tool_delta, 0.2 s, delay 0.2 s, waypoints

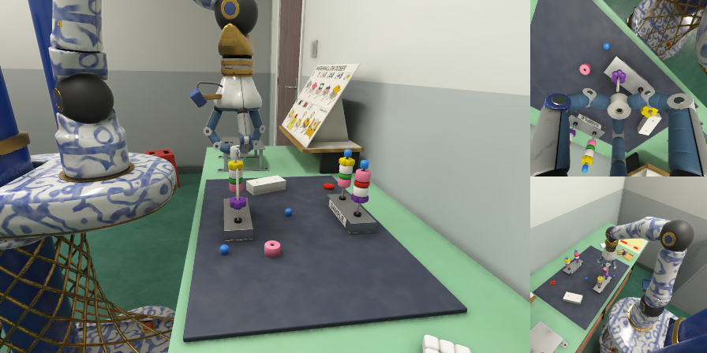R -51 161 563, 0 100 0, -30 0 95, 26, tips 0 -21 132, 18 11 132, -18 10 131. Base. Camera 353, 1 35 94, 100 -2 0

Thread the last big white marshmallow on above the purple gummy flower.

R503496516500500499486t500503498i494497497m506497497 B500500500
